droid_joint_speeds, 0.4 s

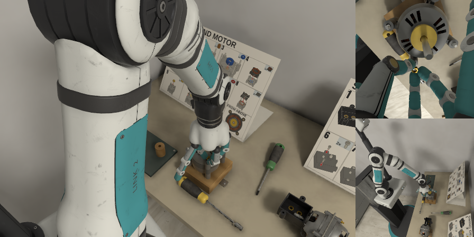R joints -27 14 131 0 35 101, 403 178 146, 0 0 -100, 28 -96 0, 7, tips 0 -12 146, 105 -34 136, 7 9 147, -7 9 146, -99 -32 140. Torso joints 688. Base. Camera 70 -178 817, 39 57 -73, 79 -61 -6

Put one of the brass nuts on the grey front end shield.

[0.00, 0.08, 0.01, 0.00, -0.09, 0.00, 1.00, 0.000, 0.000, 0.000, 0.000, 0.000, 0.000, 0.000, 0.000, 0.000, 0.000, 0.000, 0.000, 0.000, 0.000, 0.000, 0.000, 0.000, 0.000, 0.000]
